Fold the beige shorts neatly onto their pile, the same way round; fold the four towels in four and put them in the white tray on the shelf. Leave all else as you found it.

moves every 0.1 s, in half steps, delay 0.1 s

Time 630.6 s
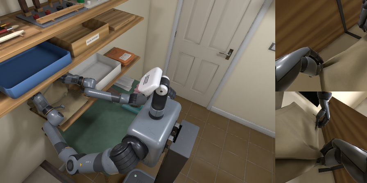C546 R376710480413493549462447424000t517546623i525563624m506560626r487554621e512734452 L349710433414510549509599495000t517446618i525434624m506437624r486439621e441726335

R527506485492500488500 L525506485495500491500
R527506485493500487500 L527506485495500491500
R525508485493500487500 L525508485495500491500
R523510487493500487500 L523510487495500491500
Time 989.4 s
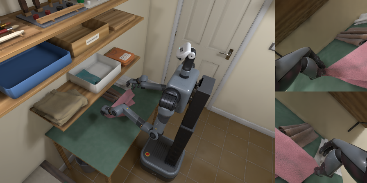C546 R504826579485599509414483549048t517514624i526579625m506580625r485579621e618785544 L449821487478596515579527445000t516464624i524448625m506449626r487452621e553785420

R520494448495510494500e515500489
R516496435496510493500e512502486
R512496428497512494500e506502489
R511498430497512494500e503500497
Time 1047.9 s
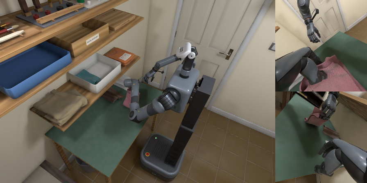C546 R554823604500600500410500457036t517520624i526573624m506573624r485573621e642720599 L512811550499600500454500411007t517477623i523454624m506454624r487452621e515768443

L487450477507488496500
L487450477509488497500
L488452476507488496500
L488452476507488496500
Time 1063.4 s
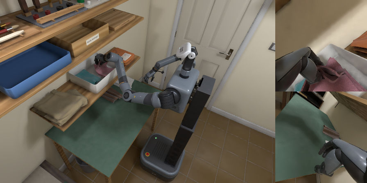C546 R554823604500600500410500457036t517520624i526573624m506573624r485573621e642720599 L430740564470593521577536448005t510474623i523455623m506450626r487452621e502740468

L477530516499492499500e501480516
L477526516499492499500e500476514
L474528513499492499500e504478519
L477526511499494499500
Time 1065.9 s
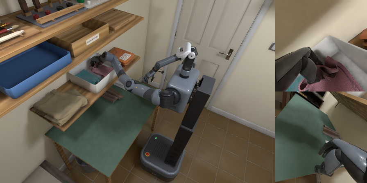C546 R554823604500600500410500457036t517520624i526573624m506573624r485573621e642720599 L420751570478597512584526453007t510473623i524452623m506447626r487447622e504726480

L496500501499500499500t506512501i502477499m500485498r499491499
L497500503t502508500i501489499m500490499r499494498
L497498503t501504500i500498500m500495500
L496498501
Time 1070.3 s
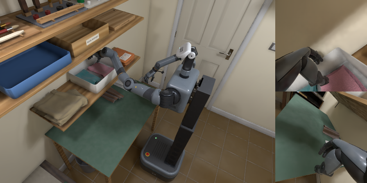C546 R554823604500600500410500457036t517520624i526573624m506573624r485573621e642720599 L419735570469594518582535454053t517488624i527419625m506418624r484418621e503723479

L522470480
L522472482501500501500e488512473
L522474482501500501500
L523478481501500501500
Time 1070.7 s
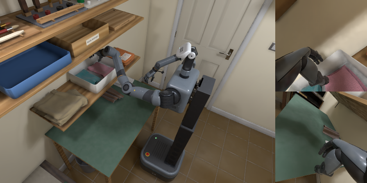C546 R554823604500600500410500457036t517520624i526573624m506573624r485573621e642720599 L423728566467593519581538455053t517488624i527419625m506418624r484418621e500727473

L525480480501500501500
L526480478
L526482475
L528482474500500503500
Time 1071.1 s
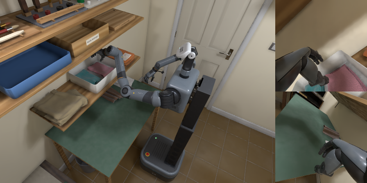C546 R554823604500600500410500457036t517520624i526573624m506573624r485573621e642720599 L429724562466592520580539455053t517488624i527419625m506418624r484418621e498731469

L529484473
L529486473
L528490474500500500500
L518494484
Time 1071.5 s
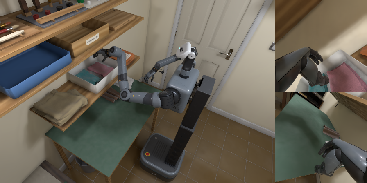C546 R554823604500600500410500457036t517520624i526573624m506573624r485573621e642720599 L435721556465591520580541455053t517488624i527419625m506418624r484418621e497735464

hold
L500500500
L500500500
R500500503t500496500i500503500m500504500r500504500 L507498496t500497500i500503500m500503500r500503500
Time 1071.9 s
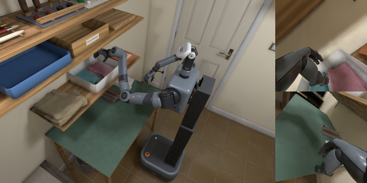C546 R554823604500600500410500457036t517520624i526573624m506573624r485573621e642720599 L436720555465591520580541455053t517488624i527419625m506418624r484418621e497736462

R500500508500508500500t500494500i501506500m500506500r499506500 L536490474501502501500t500495499i500502500m500501500
R497498517500514500500 L568484453503504503500t500489499i500505500m500502500
R498498521500516500500i500503500 L584484446503504506500t500498500i500501500e503536459
R498498524499518501500 L585488450501504504500t500502500m500502500e504532463
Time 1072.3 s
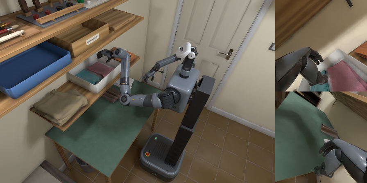C546 R554823607500600500407500463047t517515624i526579624m506579624r485579621e642720599 L446718548463590522578543454044t517481623i526422625m506420624r485421621e497740459

R496500525500518503500 L581494457501504504500m500501500e507530472
R495500527501516501500 L579498464501504501500e511530479
R495500527500516500500 L576502470499504499500e510524488
R496500528499518501500 L575508471496504496500e510518496
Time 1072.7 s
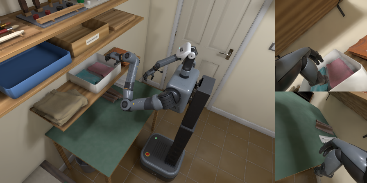C546 R553823612499600500403499475048t517515624i526579624m506579624r485579621e642719599 L464716540461589525575546453047t517485623i526421625m506421624r485421621e499747452

R496500528500520503500 L577522477493504490500e513520502
R495500530501518501500 L578538484489502485500
R496500531501518501500 L578554493488502484500
R495500532501520501500 L576566500488504484500
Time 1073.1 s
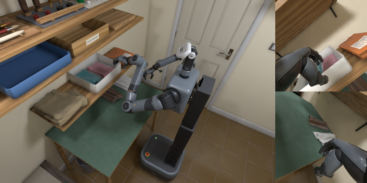C546 R552823619498600500401498489048t517515624i526579624m506579624r485579621e641719599 L480722535468592521577538449048t517485623i526421625m506421624r485421621e502752452

R493500531501520501500 L568572508489502483500
R493498528500518503500 L556572516489502483500
R496500525500516503500 L544570524489502485500
R495500524501516501500 L536570529491502487500
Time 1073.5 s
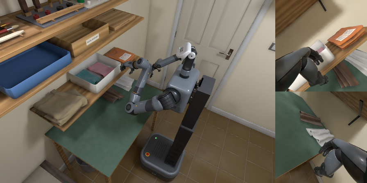C546 R551823625497600500400497503048t517515624i526579624m506579624r485579621e641720599 L494738538479597514580525445048t517485623i526421625m506421624r485421621e508759453

R494500522501516501500 L531574534491500487500
R495500521500516500500 L531576534491500487500e521516508
R494500520500516503500 L531578536492500488500e515512505
R495500518500514503500 L529576536493500490500e499500501
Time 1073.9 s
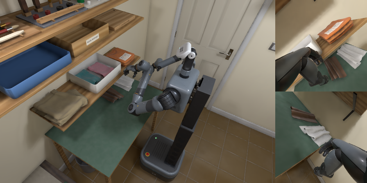C546 R549823630496600500401496515048t517515624i526579624m506579624r485579621e641722599 L502754545489599507581514444048t517485623i526421625m506421624r485421621e513763455

R497500511501508501500e501508499 L518550522496500493500e490494498
L504516507
hold
R501500499500500500500
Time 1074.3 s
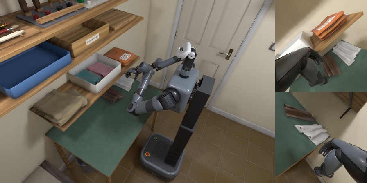C546 R549823632495600501402495520048t517515624i526579624m506579624r485579621e641724599 L505763549493600505582509443048t517485623i526421625m506421624r485421621e512763456

R501500499 L501500499
hold
hold
R500498500
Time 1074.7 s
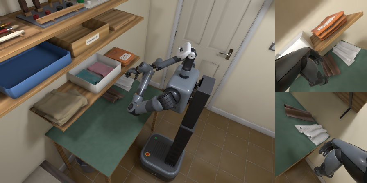C546 R549823632495600501402495520048t517515624i526579624m506579624r485579621e641724599 L505763549493600505582509443048t517485623i526421625m506421624r485421621e512763456

L500504500
Re503502500 L500508500e500508500
Re503502500 L500514500e500516500
Re503502500 L500516500e500520500
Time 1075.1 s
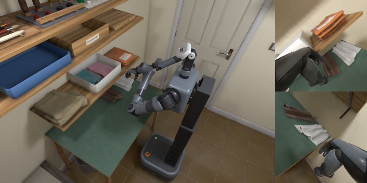C546 R549823632495600501402495520048t517515624i526579624m506579624r485579621e642724598 L505764549493600505582509443048t517485623i526421625m506421624r485421621e512763456

Re503502500 L500520500e500522500
Re504502502 L499524499e500526500
Re503502500 L499530499e500530500
Re503502500 L501532499e500534500
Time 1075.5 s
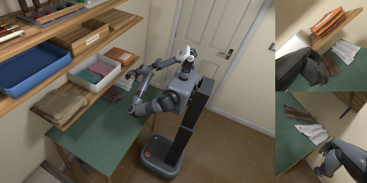C546 R549823632495600501402495520048t517515624i526579624m506579624r485579621e642725599 L505769549493600505582509443048t517485623i526421625m506421624r485421621e512768456

R499498499e503502500 L500536500e500536500
Re501502499 L500538500e500538500
Re501500499 L500540500e500540500
Re502502496 L500542500e500542500
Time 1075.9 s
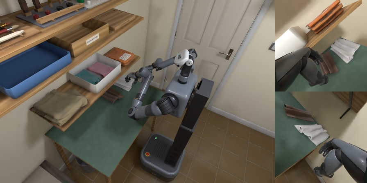C546 R549823632495600501402495520048t517515624i526579624m506579624r485579621e643725599 L505777549493600505582509443048t517485623i526421625m506421624r485421621e513776455

Re502502496 L500542500e500542500
Re500502494 L500544500e500542497
Re500504494 L501544499e500542497
R500500497e502504493 L500544497e500542497
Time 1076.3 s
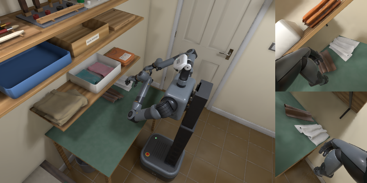C546 R549822632495600501402495520048t517515624i526579624m506579624r485579621e643726598 L505787549493600505582509443048t517485623i526421625m506421624r485421621e513785455

Re500504492 L499544499e501542499
Re500506492 L500544500e501542499
Re500506492 L500542500e500540500
Re499508490 L500538500e500540500
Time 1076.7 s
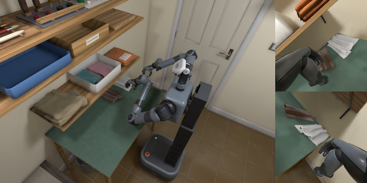C546 R549822632495600501402495520048t517515624i526579624m506579624r485579621e643727596 L505797549493600505582509443048t517485623i526421625m506421624r485421621e513794455

Re500508489 L500536500e499540501
Re500510489 L500534500e498540504
R501500499e500512489 L500530500e497538506
Re500510489 L500526500e498532504
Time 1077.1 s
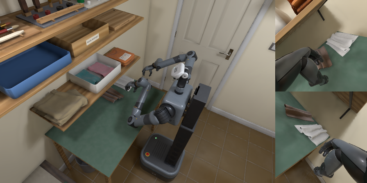C546 R549823632495600501402495520048t517515624i526579624m506579624r485579621e643729594 L505804549493600505582509443048t517485623i526421625m506421624r485421621e513803455

R500500500e499508493 L500522500e500526500
Re499508496 L501520499e501520499
L501516499e501516499
R500502500 L500512500e500510500
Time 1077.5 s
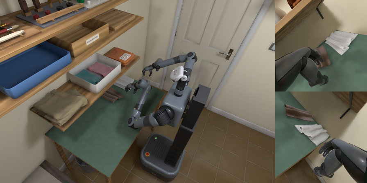C546 R549822632495600501402495520048t517515624i526579624m506579624r485579621e643730592 L505809549493600505582509443048t517485623i526421625m506421624r485421621e512809456

hold
L500504500
R500500500
hold
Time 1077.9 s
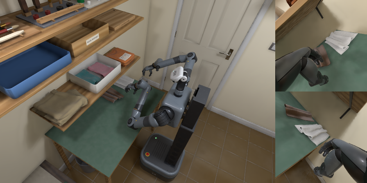C546 R549823632495600501402495520048t517515624i526579624m506579624r485579621e643731592 L505810549493600505582509443048t517485623i526421625m506421624r485421621e512810456

hold
L498514521500498500500
L496528545499494499500e495484527
L494534555500492497500e481468529
L493532554500492497500e475460526
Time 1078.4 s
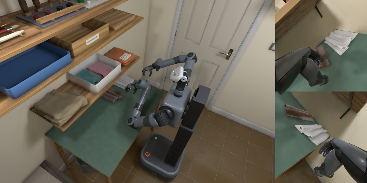C546 R549823632495600501402495520048t517515624i526579624m506579624r485579621e643731592 L504813553493600504583508445048t517485623i526421625m506421624r485421621e512808458

L490532551499494499500e483464529
L490534551500494497500e485462531
L490534551501492499500e483456532
L487534551501492499500e493464534
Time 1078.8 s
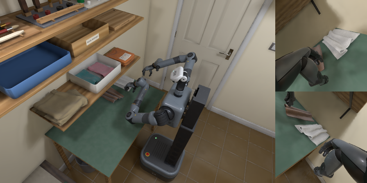C546 R549823632495600501402495520048t517515624i526579624m506579624r485579621e643731592 L502821565495600503586506449048t517485623i526421625m506421624r485421621e508800465

L484534550500494497500e509480536
L483534549500494497500
L480534549500494500500
L477532549501494501500
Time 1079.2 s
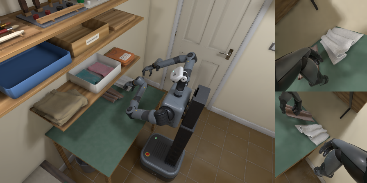C546 R549823632495600501402495520048t517515624i526579624m506579624r485579621e643731592 L499828575496600502589504454048t517485623i526421625m506421624r485421621e509794473

L476534547
L480536546503496500500
L493538545e525474542
L503536541501498501500e521466540
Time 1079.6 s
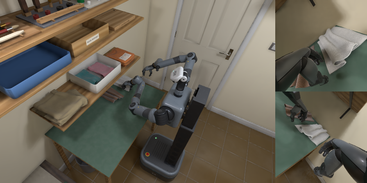C546 R549823632495600501402495520048t517515624i526579624m506579624r485579621e643731592 L494836585496600502590505458048t517485623i526421625m506421624r485421621e515792482

L502522526e515478525
hold
L500500500
hold
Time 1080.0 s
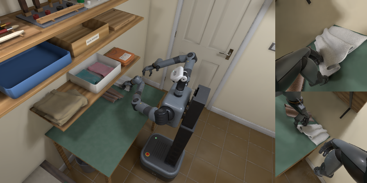C546 R549823632495600501402495520048t517515624i526579624m506579624r485579621e643731592 L494840591495600502591505458048t517485623i526421625m506421624r485421621e519787488

hold
R500500500 L500504500
L500506500
L500506500
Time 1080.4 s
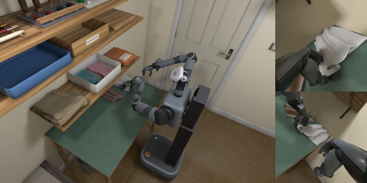C546 R549823632495600501402495520048t517515624i526579624m506579624r485579621e643731592 L494841591495600502591505458048t517485623i526421625m506421624r485421621e519787488

L500506500
L500506500
L500506500
L500508500
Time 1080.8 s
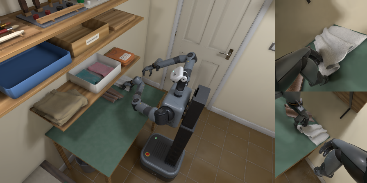C546 R549823632495600501402495520048t517515624i526579624m506579624r485579621e643731592 L494842591495600502591505458048t517485623i526421625m506421624r485421621e519788488

hold
hold
Lt500495500i500505500m500505500r500506499
hold
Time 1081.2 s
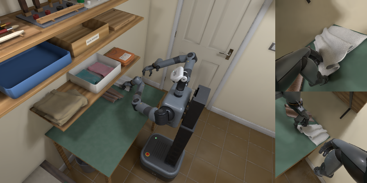C546 R549823632495600501402495520048t517515624i526579624m506579624r485579621e643731592 L494842591495600502591505458047t516485623i526421625m506421624r485421621e519788488

L500506500m500505500
L499506499i500505500m500505500r500505500
Lt501495500i500505500m500505500
Li500505500m500505500r500504500
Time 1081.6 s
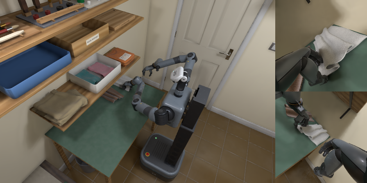C546 R549823632495600501402495520048t517515624i526579624m506579624r485579621e643731592 L494842591495600502591505458041t516484623i526426625m506426625r485428621e519788488

Li499506500m500505500r500504500
Lt501494500i499506500m500506500r500504500
Li499506500m500506500r500504500
Li499507499m500506499r500504500
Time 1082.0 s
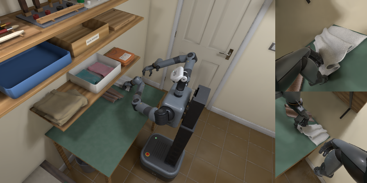C546 R549823632495600501402495520048t517515624i526579624m506579624r485579621e643731592 L494842591495600502591505458035t516483624i525431625m506431625r486433621e519788488

L499508499t501493500i499507499m500507499r500504500
Li499507500r500504500
Lt501493500i499506500m500506500r500504500
Lt501492500i499506500m500505500r500504500
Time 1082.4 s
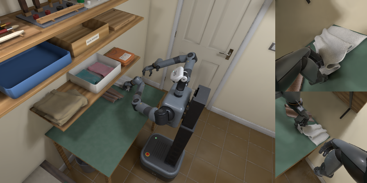C546 R549823632495600501402495520048t517515624i526579624m506579624r485579621e643731592 L494842591495600502591505458028t516481624i525437625m506437625r486438621e519788488

Lt501491500i499509499m500506500r500504500
L499506499t500491499i499509499m500507499r500504500
Lt500491499i500504499m500507499r500504500
L500508497t500492499m500507499r500504500
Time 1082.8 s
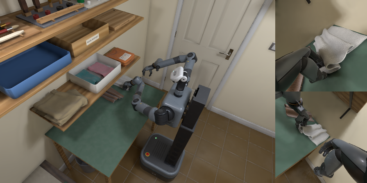C546 R549823632495600501402495520048t517515624i526579624m506579624r485579621e643731592 L494842591495600503591506458015t517473624i524442626m506442625r486442621e519788488

Lm500507499r500505500
Lt500495500i500502499m500502499r500505500
Lt500495500r500505500
Lt500495500r500505500
